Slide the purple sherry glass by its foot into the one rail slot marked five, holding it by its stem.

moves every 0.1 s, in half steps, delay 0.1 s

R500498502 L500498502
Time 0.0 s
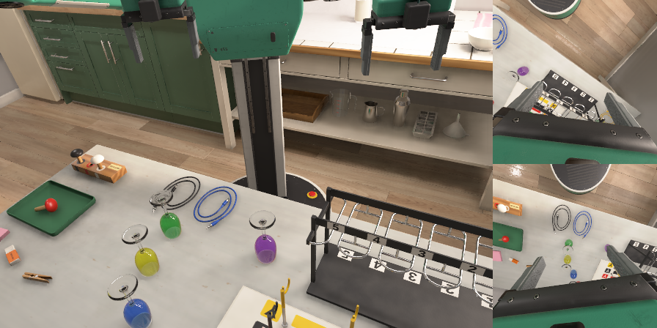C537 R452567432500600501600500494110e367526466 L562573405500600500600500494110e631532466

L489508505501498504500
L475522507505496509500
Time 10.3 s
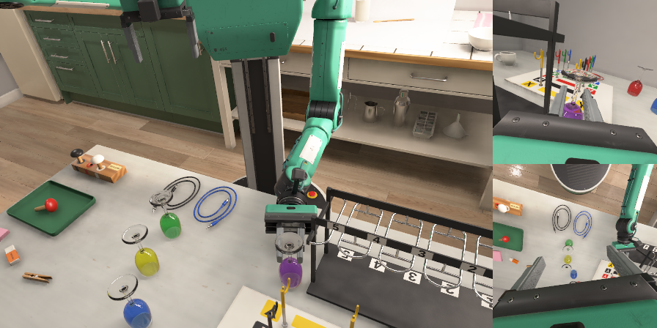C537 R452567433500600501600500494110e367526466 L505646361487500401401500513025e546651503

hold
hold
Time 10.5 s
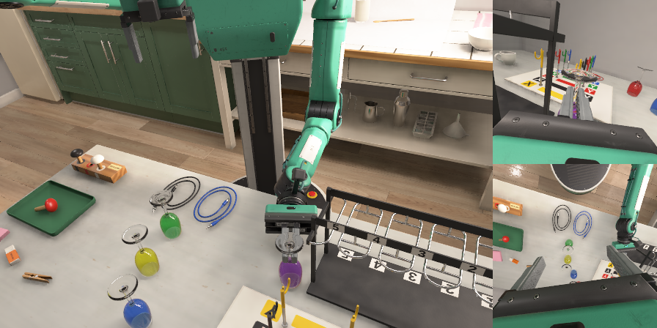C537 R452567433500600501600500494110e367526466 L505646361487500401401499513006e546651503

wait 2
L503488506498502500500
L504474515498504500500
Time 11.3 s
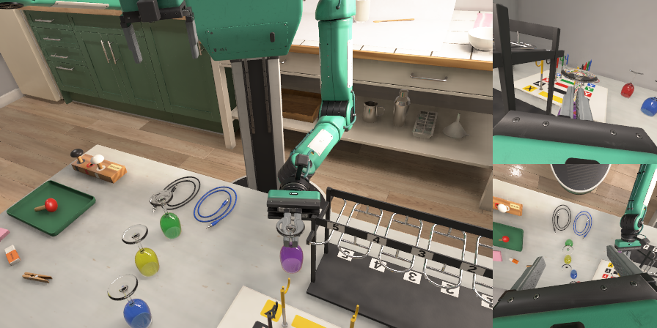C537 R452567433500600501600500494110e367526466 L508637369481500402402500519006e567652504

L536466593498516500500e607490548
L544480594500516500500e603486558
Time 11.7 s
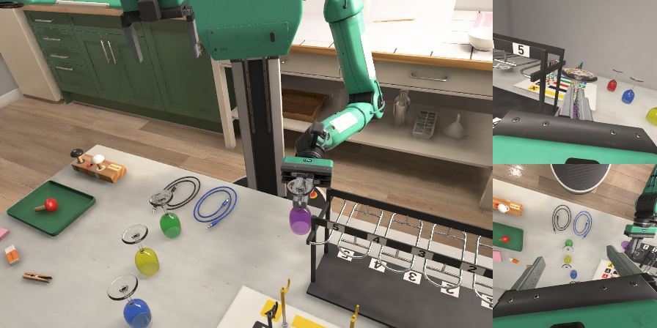C537 R452567433500600501600500494110e367526466 L516631389469501405405500531006e592648515

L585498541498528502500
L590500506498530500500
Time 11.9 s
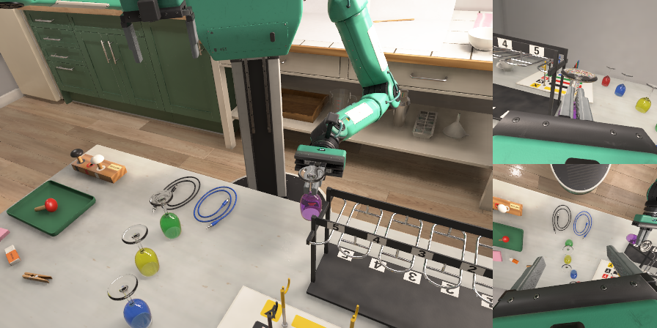C537 R452567433500600501600500494110e367526466 L524631396460500408408499540006e607641519

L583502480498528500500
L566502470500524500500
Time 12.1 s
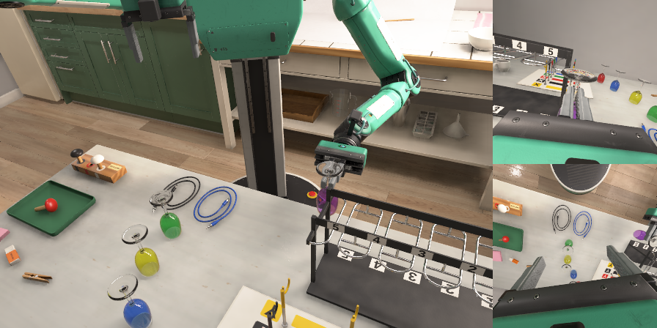C537 R452567433500600501600500494110e367526466 L534631395450500414414500550006e618633517

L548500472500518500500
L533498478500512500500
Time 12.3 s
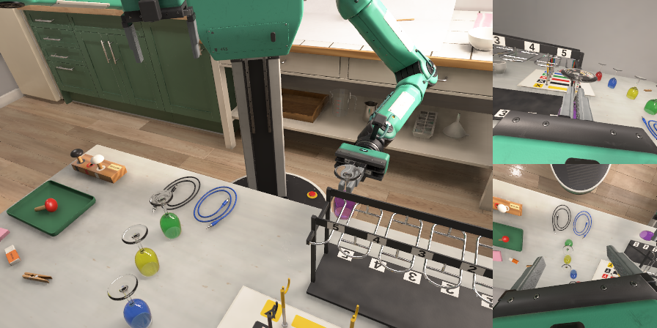C537 R452567432500600501600500494110e367526466 L541632391443500418418500557006e624627514

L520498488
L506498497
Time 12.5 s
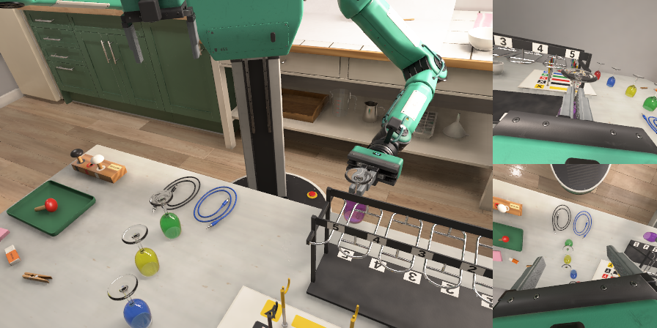C537 R452567432500600501600500494110e367526466 L544632389439500420420500561006e626625512

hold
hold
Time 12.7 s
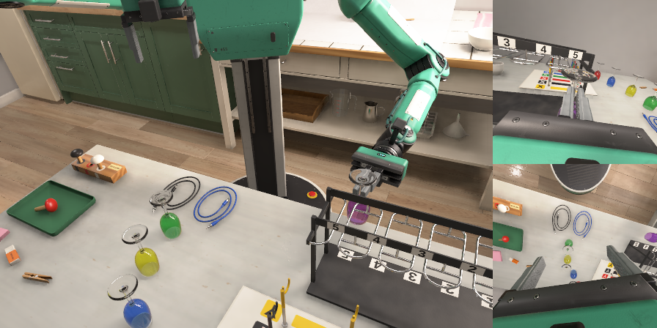C537 R452567433500600501600500494110e367526466 L544632389440500420420500560006e625625512

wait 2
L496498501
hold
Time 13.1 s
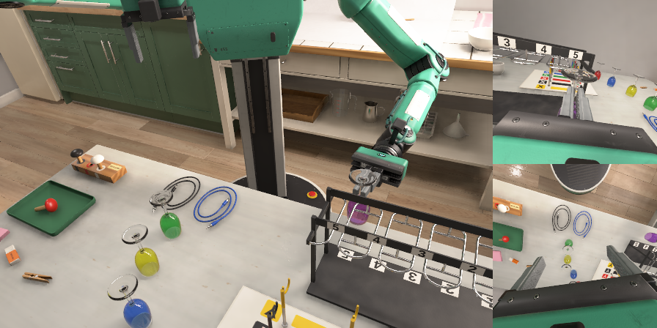C537 R452567433500600501600500494110e367526466 L544632388440500420420500560006e625625512

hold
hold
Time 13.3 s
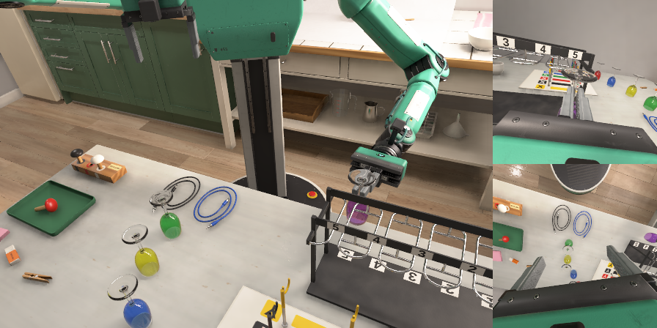C537 R452567433500600501600500494110e367526466 L544632388440500420420500560006e625626512

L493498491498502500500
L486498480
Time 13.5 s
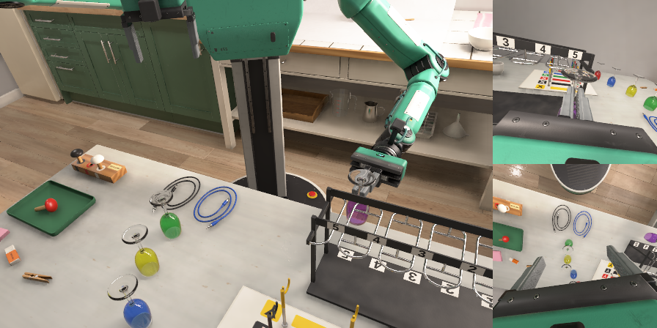C537 R452567433500600501600500494110e367526466 L543632388439500421421500561006e625626511

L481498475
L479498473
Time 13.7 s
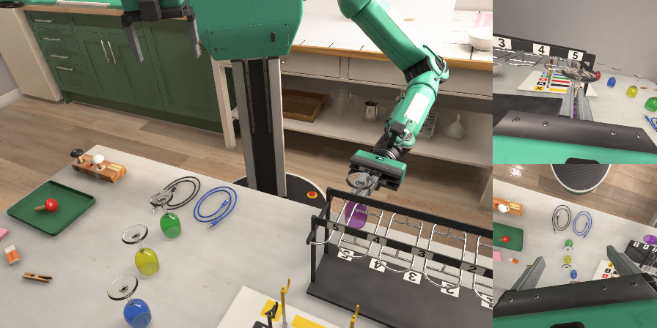C537 R452567432500600501600500494110e367526466 L541632384439499421421500561006e623626508

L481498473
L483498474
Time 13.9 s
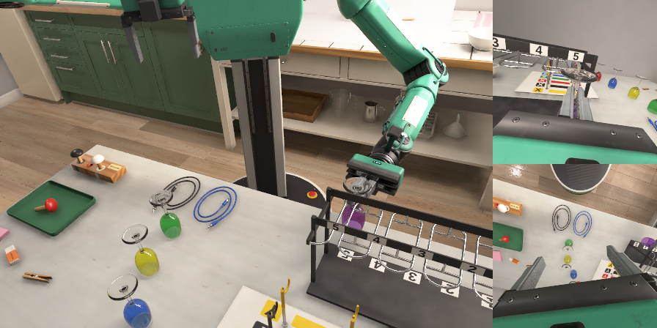C537 R452567432500600501600500494110e367526466 L539632381439500421421500561006e622627504

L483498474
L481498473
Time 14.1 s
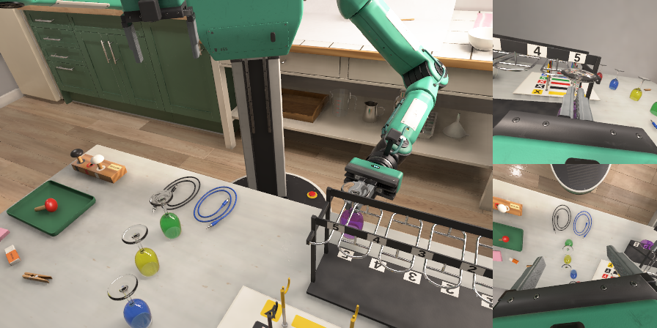C537 R452567433500600501600500494110e367526466 L537632378439499421421500561006e620627501

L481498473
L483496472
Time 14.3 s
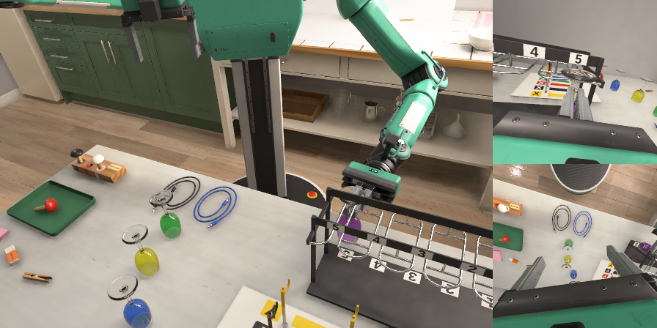C537 R452567432500600501600500494110e367526466 L536632375439500421421500561006e618627497

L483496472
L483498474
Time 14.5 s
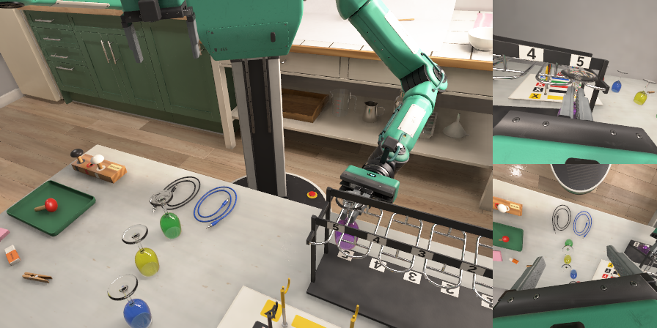C537 R452567432500600501600500494110e367526466 L534632371439499421421500561006e616627494

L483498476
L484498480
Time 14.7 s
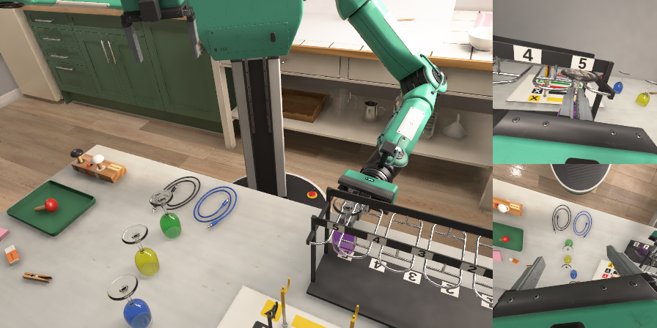C537 R452567432500600501600500494110e367526466 L532632368439499421421500561006e615627491

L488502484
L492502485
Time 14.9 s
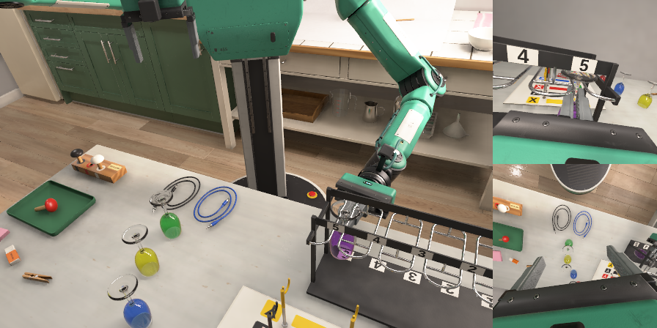C537 R452567432500600501600500494110e367526466 L530633366439500421421500561006e613627489

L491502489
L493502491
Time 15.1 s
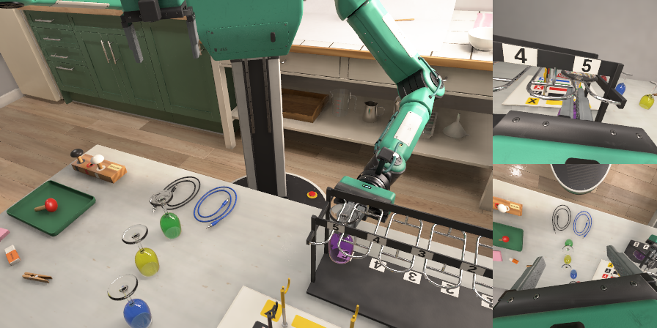C537 R452567433500600501600500494110e367526466 L530633364439500421421500561006e612628488

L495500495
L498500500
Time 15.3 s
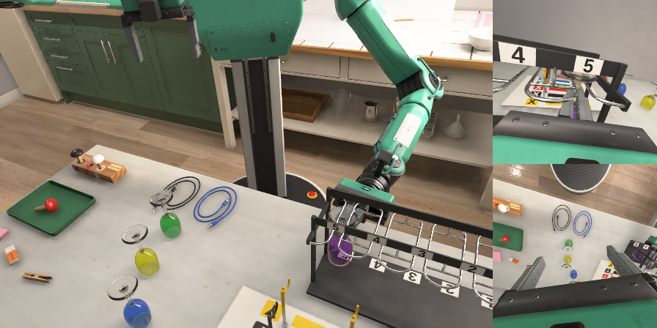C537 R452567433500600501600500494110e367526466 L529633363439499421421500561006e611628487

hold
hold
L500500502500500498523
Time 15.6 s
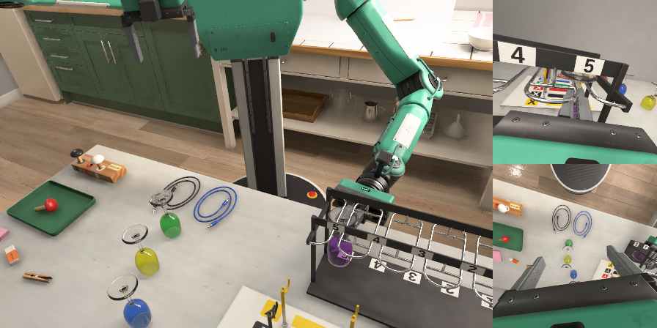C537 R452567433500600501600500494110e367526466 L529633363439499421421500561006e611628487

hold
hold
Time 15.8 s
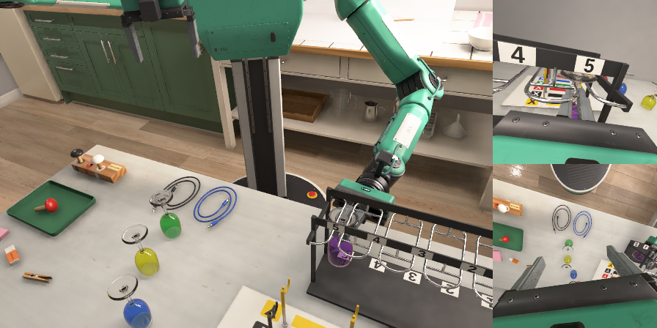C537 R452567433500600501600500494110e367526466 L529634363439500421421500561029e611628487

hold
L505498509
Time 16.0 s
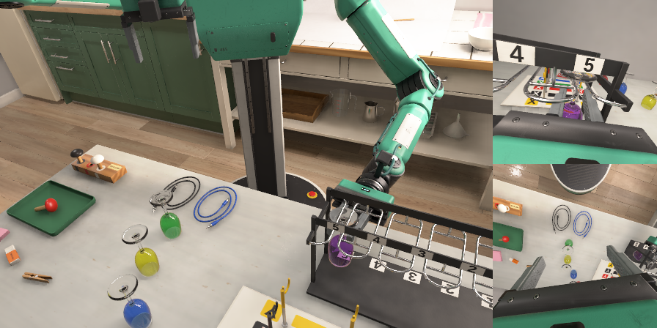C537 R452567432500600501600500494110e367526466 L529634363439500421421500561029e611628487

L514498520
L526498536
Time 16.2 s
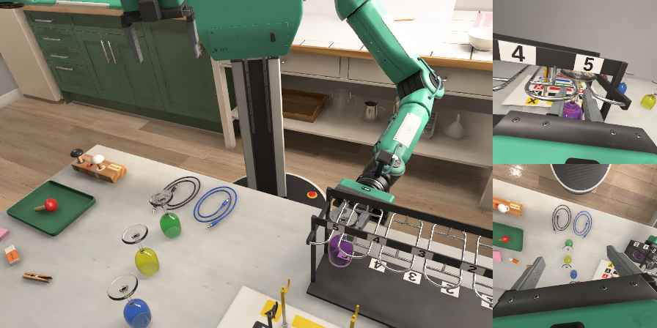C537 R452567432500600501600500494110e367526466 L531634365439500421421500561029e612627488

L534496549
L541496556
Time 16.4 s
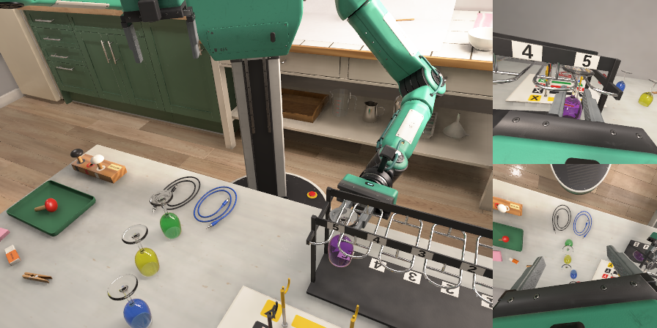C537 R452567433500600501600500494110e367526466 L534634370439500421421500561029e616627494

L545496558
L545498560
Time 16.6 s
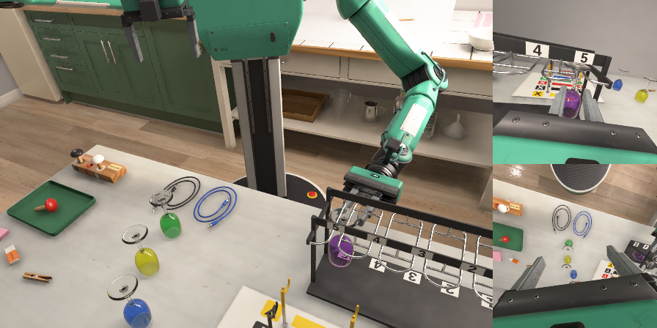C537 R452567433500600501600500494110e367526466 L539633377439500421421500561029e620627501

L541498556
L533498545
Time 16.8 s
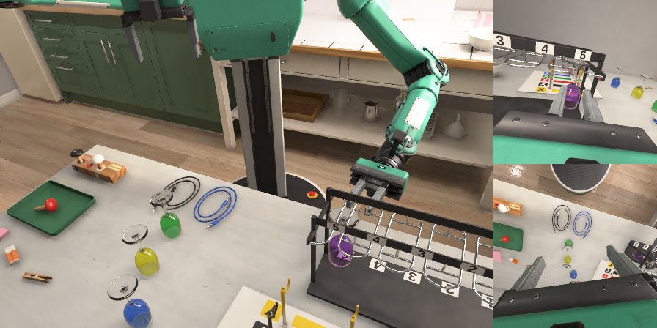C537 R452567433500600501600500494110e367526466 L544633383439500421421500561029e624626507

L522498531
L512498518
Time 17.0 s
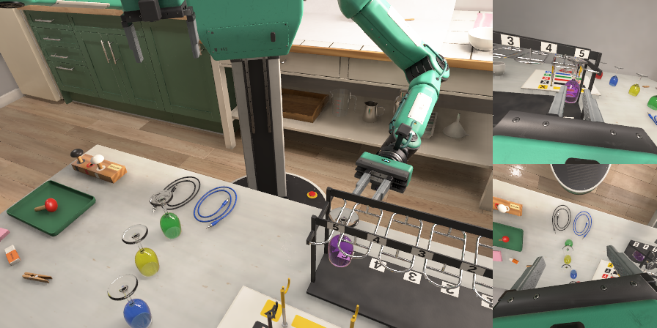C537 R452567433500600501600500494110e367526466 L547633386439500421421500561029e625625511

hold
hold
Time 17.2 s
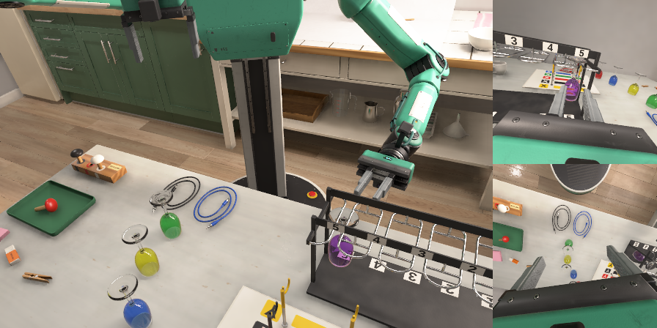C537 R452567433500600501600500494110e367526466 L547633387439500421421500561029e625625512

hold
hold
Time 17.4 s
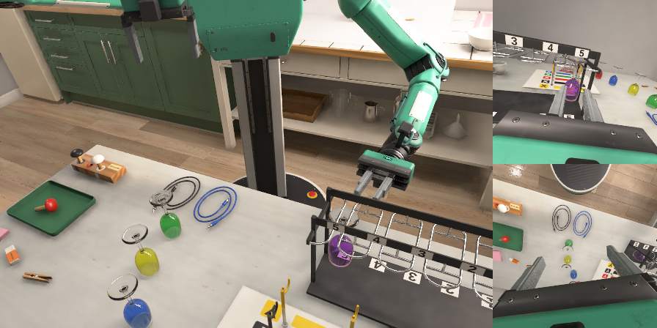C537 R452567432500600501600500494110e367526466 L547633387439500421421500561029e625625512

hold
hold
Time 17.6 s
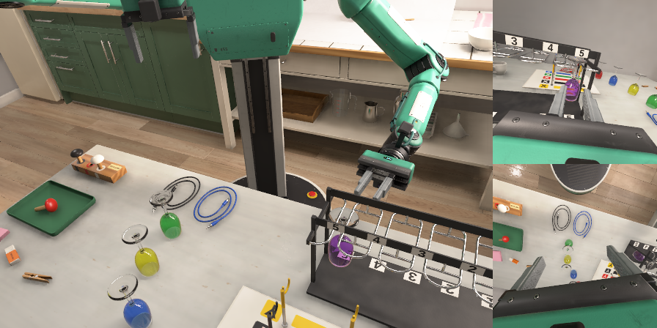C537 R452567433500600501600500494110e367526466 L547633387439500421421500561029e625626512

hold
hold
